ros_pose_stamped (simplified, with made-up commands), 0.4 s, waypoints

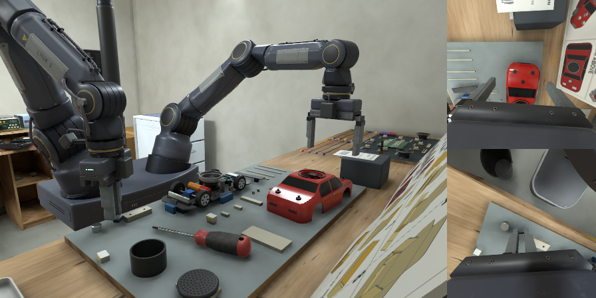R 357 -234 40, 0 0 -100, -52 86 0, 12. L 622 228 132, 0 0 -100, 99 -10 0, 110. Base. Camera 882 -495 298, -64 74 -23, 76 65 -1
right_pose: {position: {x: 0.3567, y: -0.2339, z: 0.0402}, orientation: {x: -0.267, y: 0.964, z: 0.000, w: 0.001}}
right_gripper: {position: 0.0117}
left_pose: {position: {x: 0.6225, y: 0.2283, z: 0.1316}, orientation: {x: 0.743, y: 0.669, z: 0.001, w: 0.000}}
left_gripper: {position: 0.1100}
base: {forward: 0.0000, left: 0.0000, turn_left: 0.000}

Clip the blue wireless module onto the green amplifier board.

right_pose: {position: {x: 0.3592, y: -0.2169, z: 0.1081}, orientation: {x: -0.237, y: 0.971, z: -0.001, w: 0.002}}
right_gripper: {position: 0.0003}
left_pose: {position: {x: 0.6220, y: 0.2284, z: 0.1320}, orientation: {x: 0.743, y: 0.669, z: 0.001, w: 0.000}}
base: {forward: 0.0000, left: 0.0001, turn_left: 0.000}
